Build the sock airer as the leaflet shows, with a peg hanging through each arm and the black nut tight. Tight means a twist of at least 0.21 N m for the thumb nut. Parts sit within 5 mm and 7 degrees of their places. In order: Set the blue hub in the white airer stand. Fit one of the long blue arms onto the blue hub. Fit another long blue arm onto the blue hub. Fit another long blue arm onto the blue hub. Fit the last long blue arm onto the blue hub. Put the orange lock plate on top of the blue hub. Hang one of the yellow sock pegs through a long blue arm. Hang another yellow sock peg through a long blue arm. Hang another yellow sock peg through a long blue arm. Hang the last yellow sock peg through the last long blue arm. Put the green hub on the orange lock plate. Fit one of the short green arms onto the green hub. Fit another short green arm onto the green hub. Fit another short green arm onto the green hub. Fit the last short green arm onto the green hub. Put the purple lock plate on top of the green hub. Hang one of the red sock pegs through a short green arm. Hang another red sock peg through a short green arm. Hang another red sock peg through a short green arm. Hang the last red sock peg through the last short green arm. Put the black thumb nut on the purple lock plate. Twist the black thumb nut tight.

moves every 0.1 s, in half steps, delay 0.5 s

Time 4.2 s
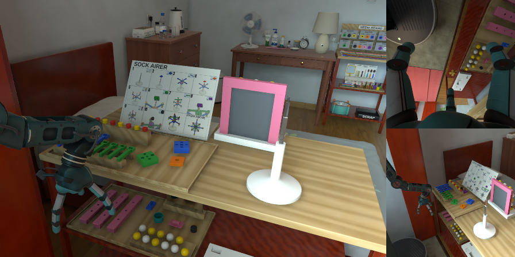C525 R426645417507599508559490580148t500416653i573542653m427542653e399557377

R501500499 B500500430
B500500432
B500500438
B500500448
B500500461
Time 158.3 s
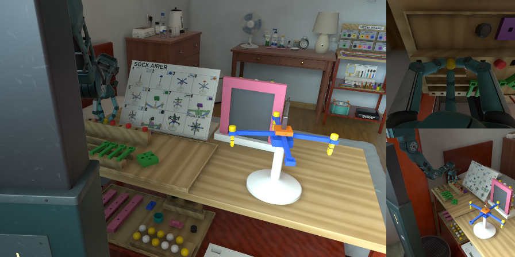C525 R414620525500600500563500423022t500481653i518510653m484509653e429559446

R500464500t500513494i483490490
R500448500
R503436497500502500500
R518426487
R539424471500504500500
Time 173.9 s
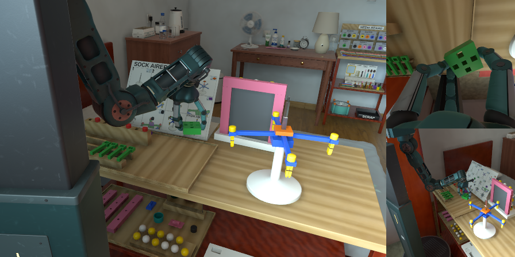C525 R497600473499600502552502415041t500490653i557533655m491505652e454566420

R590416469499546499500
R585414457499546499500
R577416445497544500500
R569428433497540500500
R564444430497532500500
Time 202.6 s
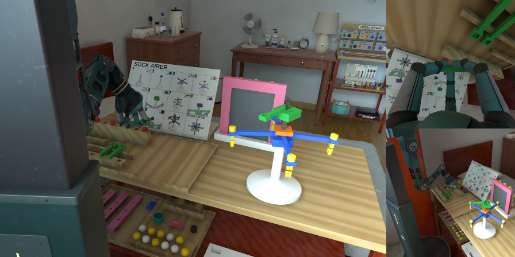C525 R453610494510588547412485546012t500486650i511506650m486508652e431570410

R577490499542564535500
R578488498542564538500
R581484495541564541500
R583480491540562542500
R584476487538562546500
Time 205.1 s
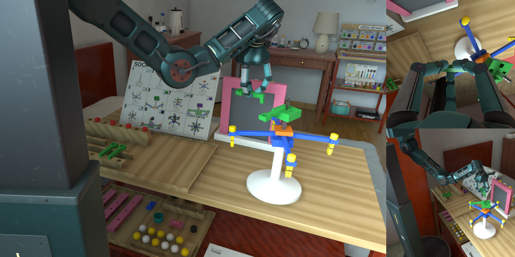C525 R550568466510599506533503406012t500486650i511506650m486508652e494540426

R503502500
R503500500
hold
hold
hold
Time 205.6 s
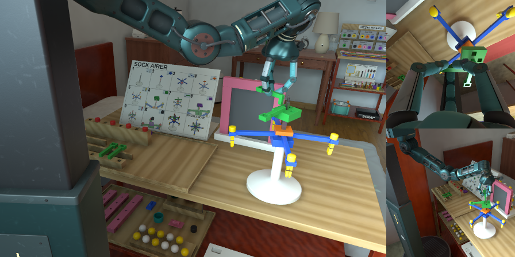C525 R560564455497600500515500401012t500486650i511506650m486508652e504527422

R499506501497500497500
R497512503496498496500
R497514503
R499512501
R499508499
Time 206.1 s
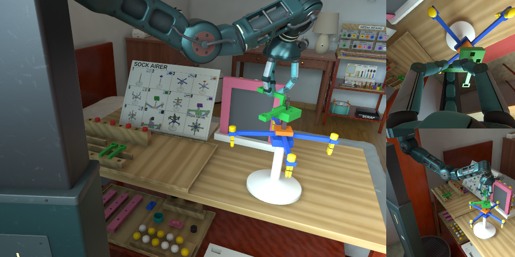C525 R561564455497600500515500401012t500486650i511506650m486508652e504526422

R497504497
R495502497
R495502497
hold
R500502500
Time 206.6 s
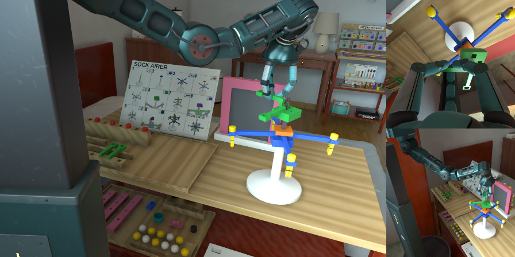C525 R561567455499600498516498401012t500486650i511506650m486508652e503528423

R501506499
R501510499
R501508499
hold
Rt500505497
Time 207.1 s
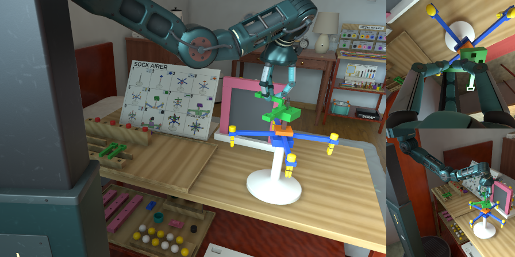C525 R560568455499600498516498401011t500488650i511506650m485509652e502529422

hold
hold
R501506499
R503512500
R503514500
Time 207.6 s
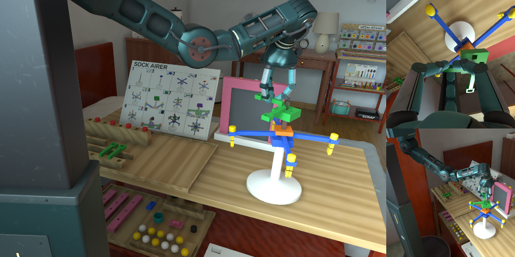C525 R560569455499600498516498401011t500488650i511506650m485509652e502529422

R501510499
hold
hold
hold
Rt500504498i491495495m515491492
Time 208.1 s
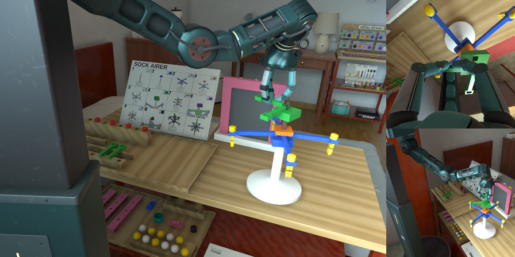C525 R561571455499600498516498401011t500488649i511506650m485509652e502529422

Rt500498500i498499498m507496495
Rt500491502i507504502m498501499
Rt500489503i510506503m495503500
Rt500490503i511506503m494503501
Rt500496501
R500492500i506504502m498501500
R500476500i506503502
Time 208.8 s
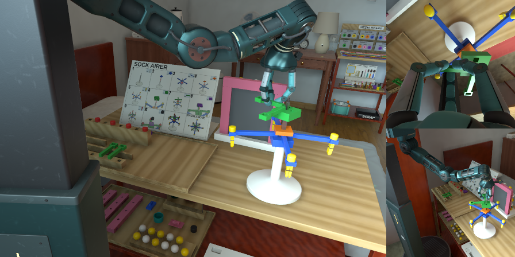C525 R561572455499600498516498401013t500486650i511506650m485509652e502529422

R491460514
R473452539501498499500i499500500
R454458562500496500500
R438470578500492500500i498499499
R431488582500490500500
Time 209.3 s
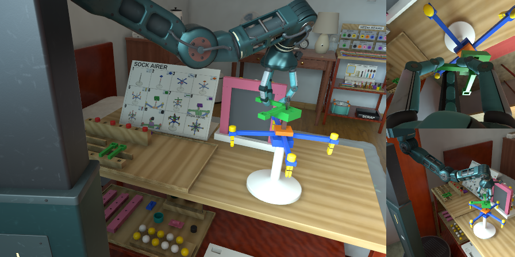C525 R561571455499600498516498401032t500476652i521512652m479512652e502529422

R426504579501486501500i499499500
R423518570504484502500
R421530562503484500500
R418542549501484501500
R415554540501482501500
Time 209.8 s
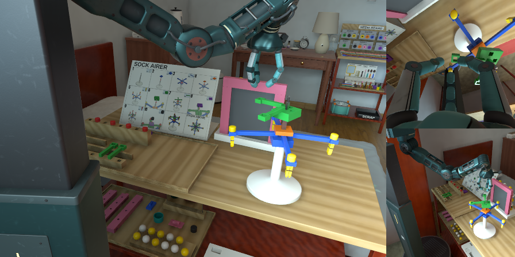C525 R550561469500600498520498402032t500476652i521512653m479512652e500530429

R415562527501482501500
R417564518501480501500
R416566508501480501500
R416566502503480500500
R415566498503478500500
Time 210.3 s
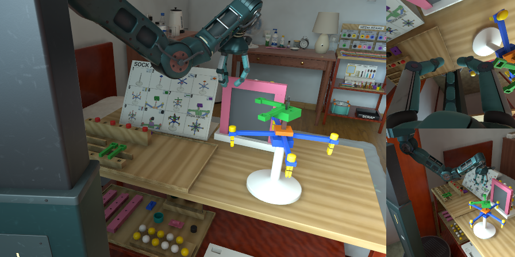C525 R529568485499600500534500406031t500476652i521512653m479512652e488540438

R414566493501478501500
R413564492500478500500
R411560490500476500500
R410558489500474500500
R410556489500474500500
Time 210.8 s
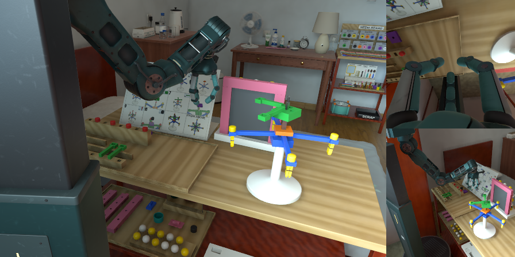C525 R507586489499600501551501414031t500476652i521512653m479512652e471554435

R409554487499476501500
R406550487499474501500
R404548488500472500500
R403546490500472500500
R402542488500472500500
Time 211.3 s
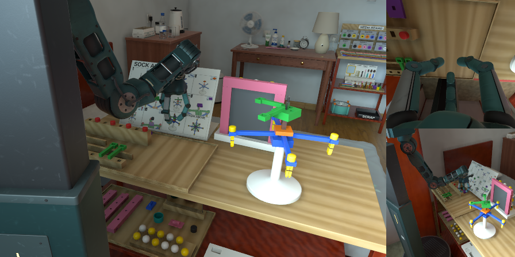C525 R483602486499600501569501428031t500476652i521512653m479512652e454564428

R401540491500472500500
R404536491500476500500
R408532493500482500500
R420526494501488501500
R437520495500492503500
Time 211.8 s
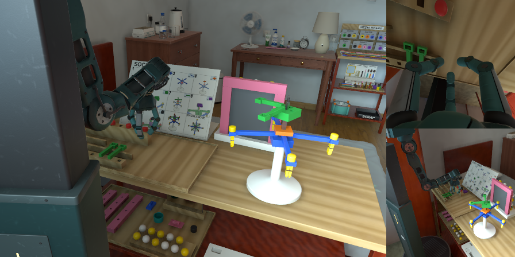C525 R459614484500600500584500445031t500476652i521512653m479512652e441569419

R456514496
R473508500
R487504501
hold
hold
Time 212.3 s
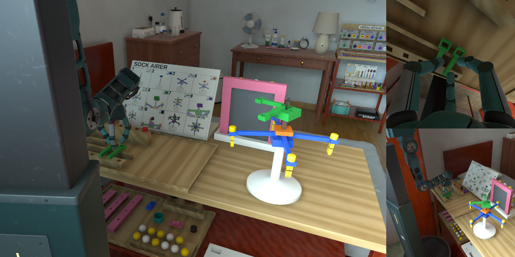C525 R433624481501600500593499463031t500476652i521512653m479512652e434570411

R500500500
hold
hold
R499514499t500505500i495497500m504498500
R500528497501502499500
R500528497t500505500i495497500m504498500
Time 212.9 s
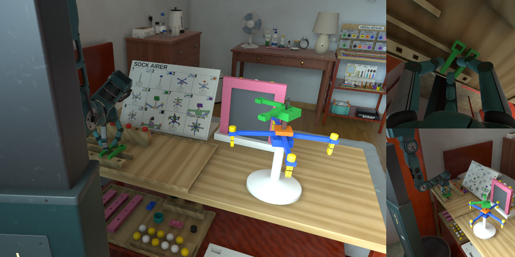C525 R428626481500600500593500464031t500476652i521512653m479512652e433570410

R500518500t500505500i496497499m504498500
R500508500t500504500m504498500
Rt500501500i499499500m501500500
R499506499499500501500t500505497i493496497m506497497
R499504499t500510495i487493493m512493493
R499492499t500512493i485491491m515491491
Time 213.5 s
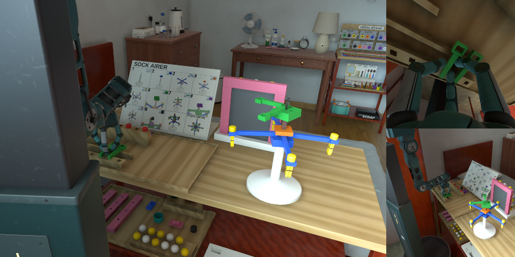C525 R428630481500600500593500463021t500481652i515509652m483510652e432570409

R501476499t500512494i487492493m512493493
R516458497i490494495m508495496
R533446492500504500500i489494494m509495495
R566442487499512499500i489494493
R592442483499522499500
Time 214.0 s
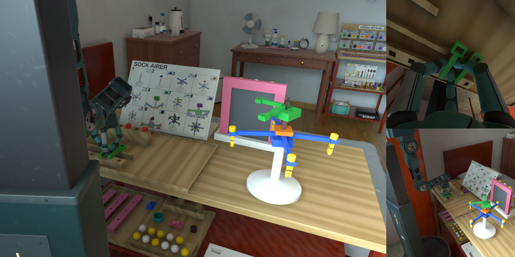C525 R428631481500600500593500463013t500483652i512507651m488507651e432570409

R606440481499534496500
R609442481499542496500
R609442481499546493500
R610442480499550493500
R609442481499550496500
